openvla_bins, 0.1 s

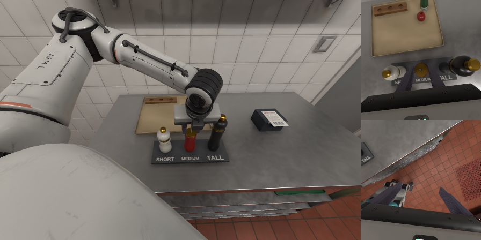R 475 148 105, 0 73 68, 81 40 -43, 128. L 42 40 487, -3 40 91, 100 -4 5, 44. Base. Head 36 43. Camera 504, 0 -73 -68

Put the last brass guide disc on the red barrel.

128 128 128 128 128 128 255 128 128 128 128 128 128 131 128 128 128 128 128
